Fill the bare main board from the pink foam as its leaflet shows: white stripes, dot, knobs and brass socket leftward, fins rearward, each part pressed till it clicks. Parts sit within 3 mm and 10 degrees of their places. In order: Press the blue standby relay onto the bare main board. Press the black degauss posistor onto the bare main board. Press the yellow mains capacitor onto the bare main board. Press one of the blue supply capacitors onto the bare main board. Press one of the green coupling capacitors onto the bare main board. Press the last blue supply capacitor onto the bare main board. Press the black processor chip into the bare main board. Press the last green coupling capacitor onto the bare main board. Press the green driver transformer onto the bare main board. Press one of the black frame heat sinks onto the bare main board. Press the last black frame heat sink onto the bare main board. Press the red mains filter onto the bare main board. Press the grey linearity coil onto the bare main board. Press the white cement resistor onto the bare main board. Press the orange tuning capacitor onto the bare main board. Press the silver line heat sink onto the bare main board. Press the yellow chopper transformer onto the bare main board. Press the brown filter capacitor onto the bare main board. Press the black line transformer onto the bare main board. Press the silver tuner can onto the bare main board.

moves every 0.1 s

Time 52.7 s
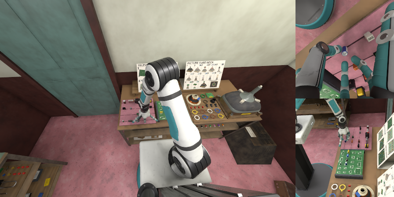C553 R489712354500600500493500600032t500476647i608465634m514520646r486519646l391465633e508555319

hold
hold
R501504498t500502500m499499500r501499500
R501510497t500505500m497496500r503496500
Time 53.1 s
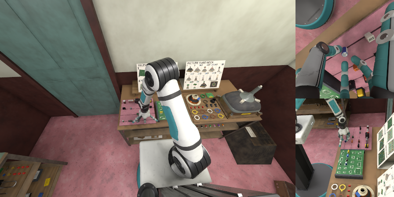C553 R489713354500600500493500600030t500477647i608465634m514519646r486519646l391465633e508556320

R500511498t500505500
R500509499t500505500m497496500r503496500
Rt500505500m497496500r503496500
R501501500t500505500m497496500r503496500
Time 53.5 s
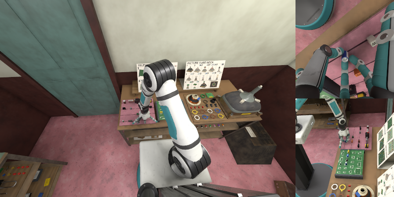C553 R489717353500600500493500600018t500484647i608465634m510515647r490514647l391465633e507559322

Rt500505500m497496500r503496500
Rt500505500m497496500r503496500
Rt500501500m497495500r502497500
Rt500510494i504499497m495493495r505493495l497499497
